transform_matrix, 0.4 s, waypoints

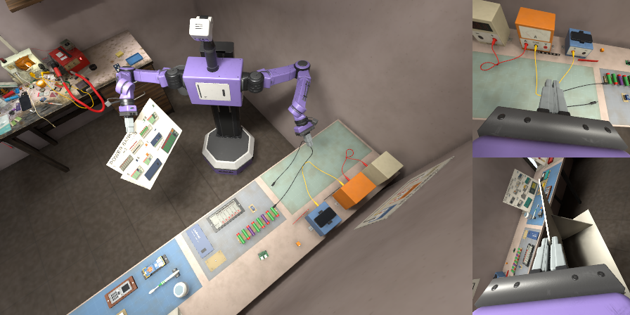R 485 -370 390, 81 9 -58, -27 -82 -50, 7. L 405 570 237, 58 45 -68, 62 -78 1, 2. Base. Camera 1049 288 1363, -42 -9 -90, -11 99 -5
right matrix: 0.519 -0.270 0.811 0.485 -0.562 -0.823 0.085 -0.370 0.644 -0.500 -0.579 0.390; gripper: 0.007
left matrix: 0.531 0.621 0.577 0.405 0.428 -0.784 0.450 0.570 0.731 0.008 -0.682 0.237; gripper: 0.002
base: 0.000 0.000 0.000

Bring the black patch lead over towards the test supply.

right matrix: 0.517 -0.269 0.812 0.484 -0.564 -0.821 0.087 -0.369 0.644 -0.503 -0.577 0.391; gripper: 0.000
left matrix: 0.554 0.658 0.510 0.317 0.483 -0.753 0.446 0.639 0.678 -0.001 -0.735 0.094; gripper: 0.000
